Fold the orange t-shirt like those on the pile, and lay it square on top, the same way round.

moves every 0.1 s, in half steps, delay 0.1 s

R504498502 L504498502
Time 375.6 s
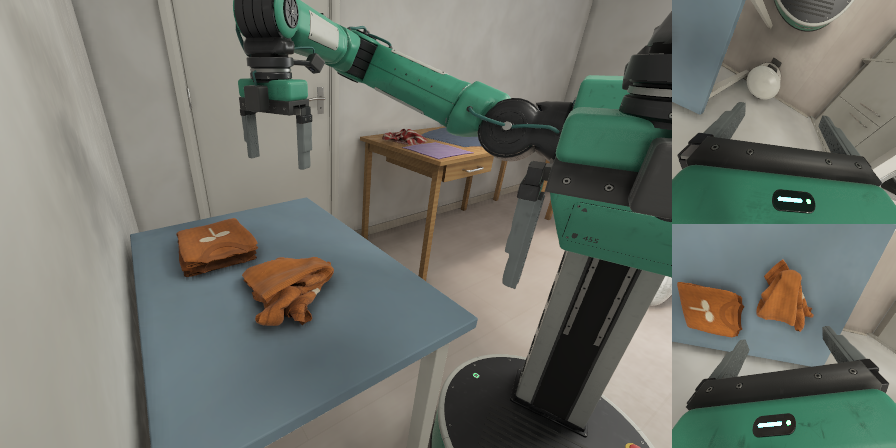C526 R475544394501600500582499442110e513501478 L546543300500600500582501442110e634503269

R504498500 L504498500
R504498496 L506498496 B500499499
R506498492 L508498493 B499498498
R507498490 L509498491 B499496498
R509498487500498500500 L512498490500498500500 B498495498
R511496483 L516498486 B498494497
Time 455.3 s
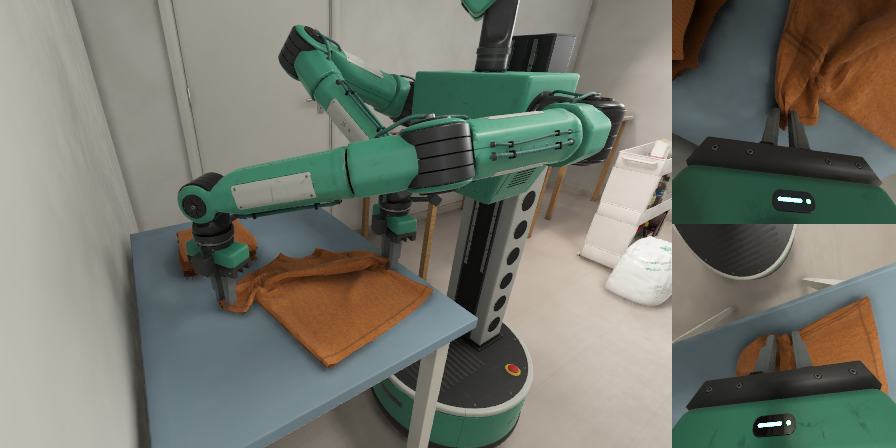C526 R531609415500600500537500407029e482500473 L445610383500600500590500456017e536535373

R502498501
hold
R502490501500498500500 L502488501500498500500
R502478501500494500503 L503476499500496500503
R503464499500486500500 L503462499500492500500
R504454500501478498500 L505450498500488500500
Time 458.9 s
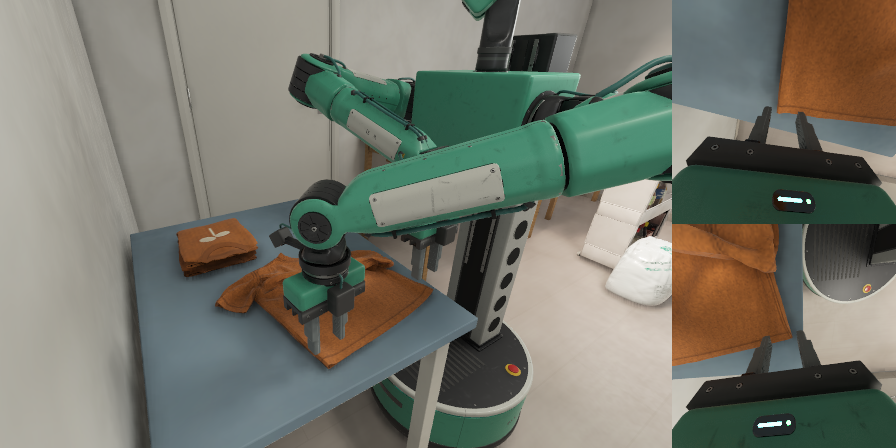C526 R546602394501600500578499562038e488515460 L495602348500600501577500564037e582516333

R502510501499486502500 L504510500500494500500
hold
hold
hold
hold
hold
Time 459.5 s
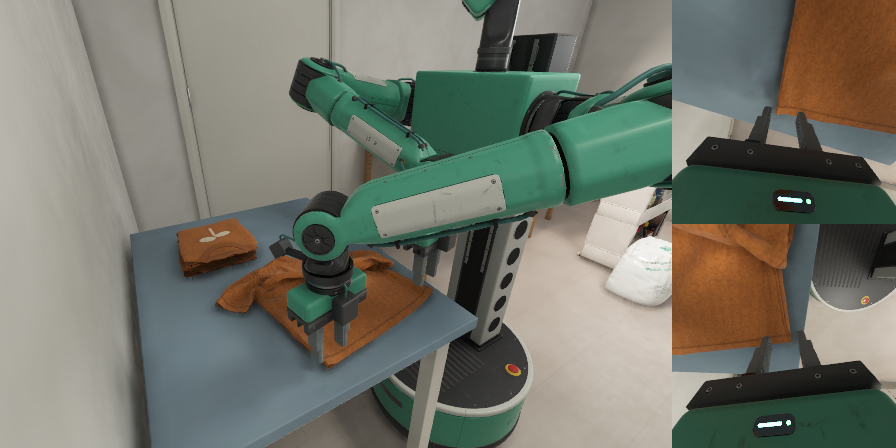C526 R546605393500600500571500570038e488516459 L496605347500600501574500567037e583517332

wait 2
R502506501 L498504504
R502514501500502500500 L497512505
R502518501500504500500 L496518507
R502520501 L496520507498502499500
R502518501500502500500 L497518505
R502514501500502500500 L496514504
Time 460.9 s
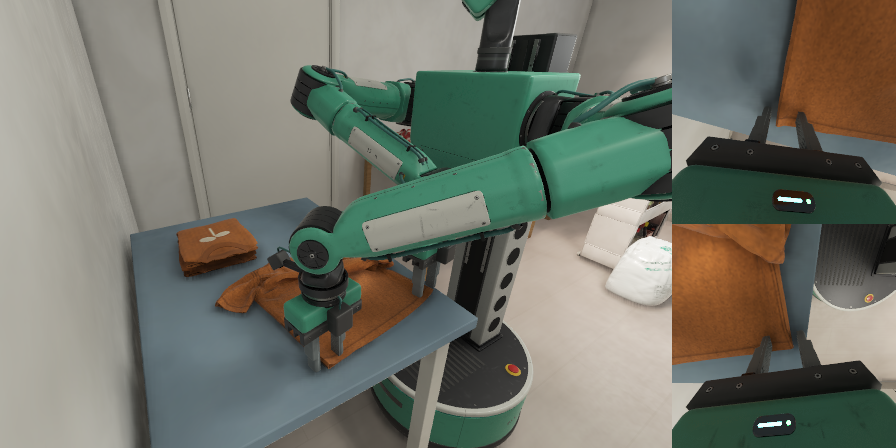C526 R546611393500600500573500568038e489520457 L494611349500600500574500567037e579520333

R499500502
L501500503
R499502502500500500495 L503502504500500500496
R499504502 L504504504
R498502499500500500495 L504504506500500500495
R496502498 L504502506
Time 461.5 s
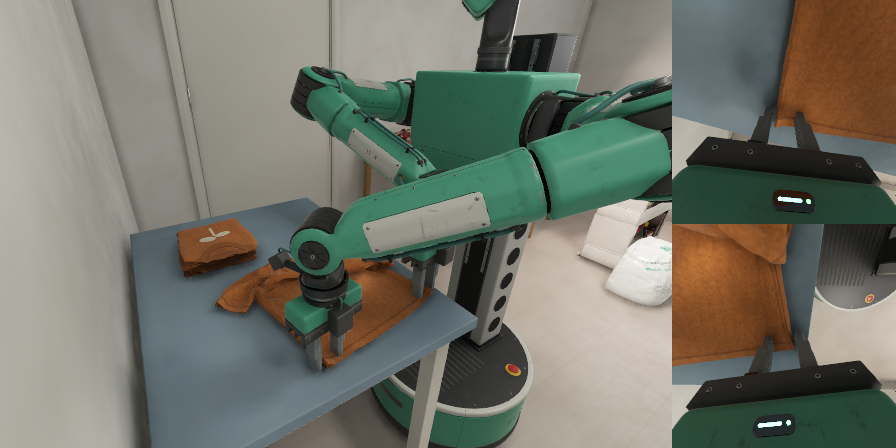C526 R546612393500600501573499568028e489521457 L495611349500600500574500567029e580520333

R496502498498500499494 L504502504500500500493
R496504498 L506504505
R496504498500502500496 L506504505499500502496
R496502498 L506502505
R496502500500500500495 L506504505498500499496
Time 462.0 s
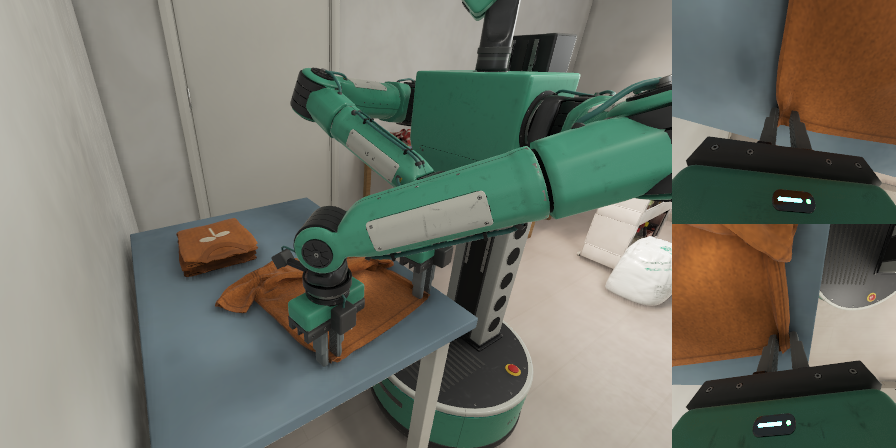C526 R545612391500600500574500567018e488522457 L496611350500600500575500567017e580520333

R494502499 L506504505
R496502500500500500497 L506504505500500500496
R496502498 L506502505
R496502498500500500495 L504502504500500500495
R496504498500500500495 L506504505
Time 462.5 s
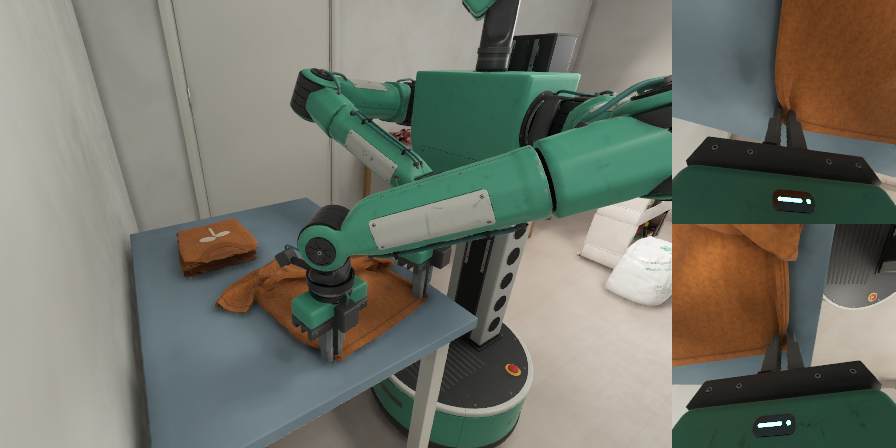C526 R544612391500600500574500568004e488522458 L497611351500600500575500567003e581520333

R496502498
hold
L504502502
R501502503500500500490
hold
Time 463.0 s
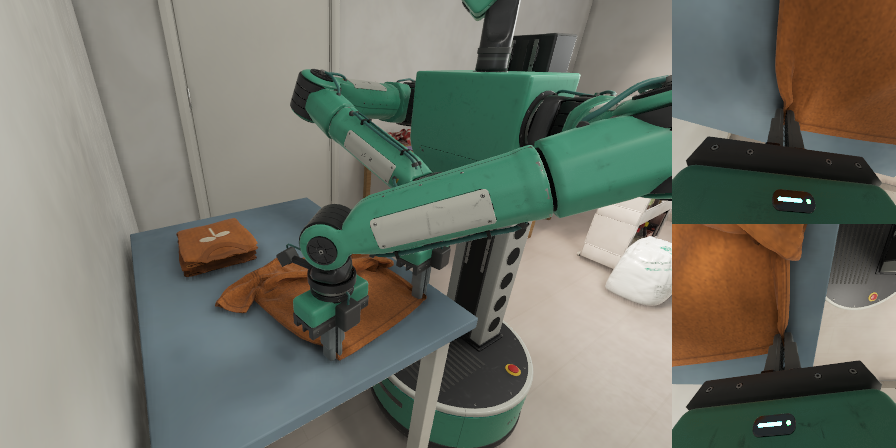C526 R543612390501600500574500568003e488522458 L497611351500600500575500567003e581520332

hold
R499486502 L499488502
R497468501501502503500 L496470503500504500500
R496452503501504503500 L491454504500506500500
R498444504500506500500 L490444506498506499500
R495438502500506500500e496468512 L489442508498504499500
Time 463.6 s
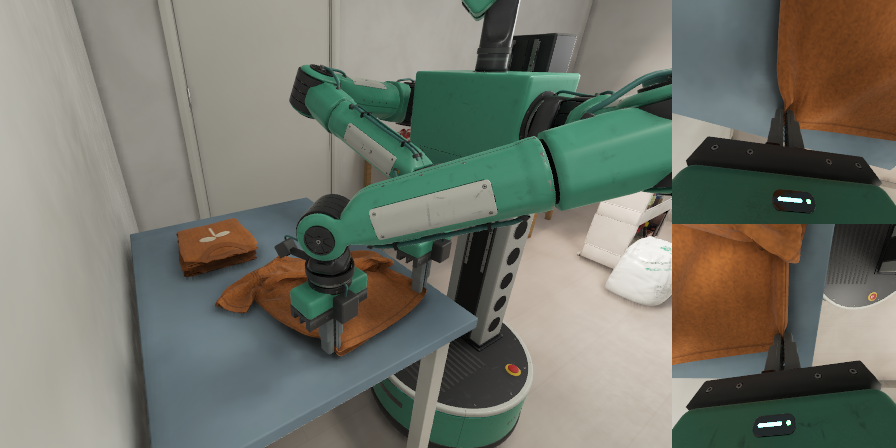C526 R543607390499600500575500567003e488519458 L496606352500600500576500565003e582517333

R495438502500506500500e499464511 L486440511500504500500
R494436504498506499500 L482438513500506500500
R489434508496506498500 L480434517498506499500
R482432518495506497500 L474432525496506500500
R477428524493506496500 L469428531495506502500e471466526
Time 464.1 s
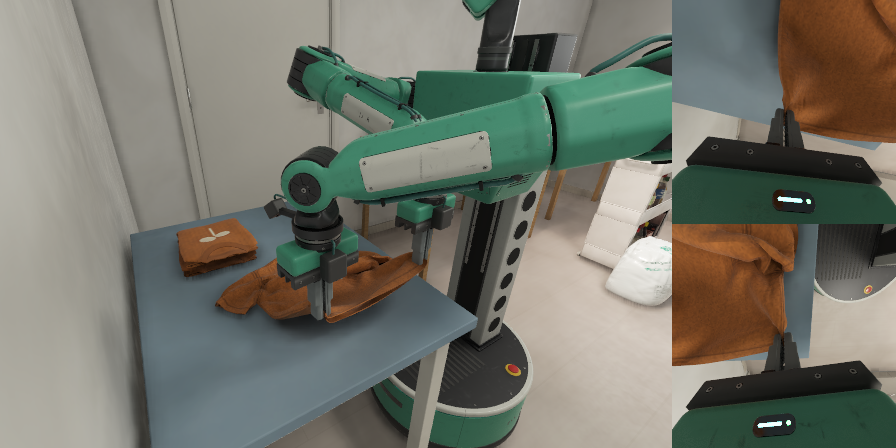C526 R541590390500600499578501562003e486510463 L492590354501600500579500561003e580511335

R473426531491506496500e470462554 L465426538495506502500e466462532
R469424534490506497500 L464424540495504502500
R469424536488506496500 L463424542495504502500
R469428538489506495500 L462428544495504502500
R469430538489504495500e471476571 L464430545494504504500
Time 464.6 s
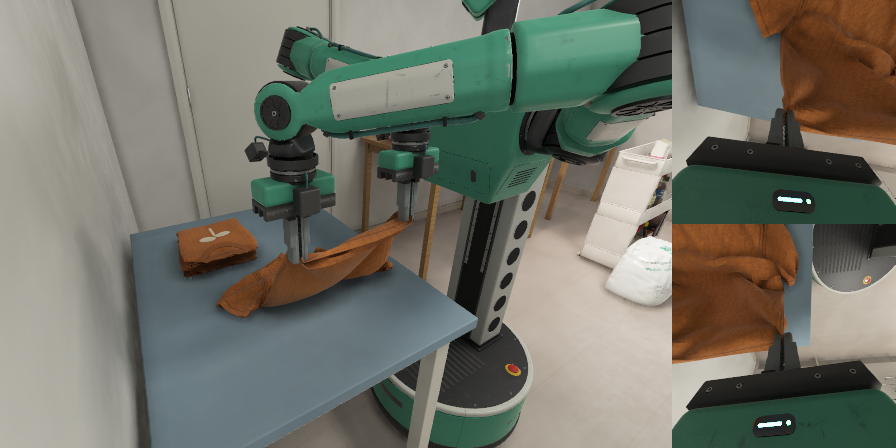C526 R533570398503599490582503558003e478500479 L483571364499600495582504557003e573501343

R472432537491504496500e477476569 L466432546494504504500
R474434538491504496500e478482565 L469432543
R473434540490502497500e480486566 L469434543498502504500
R472434542492502498500e482488567 L469434545497502505500
R473434545493502496500e484490568 L469436547
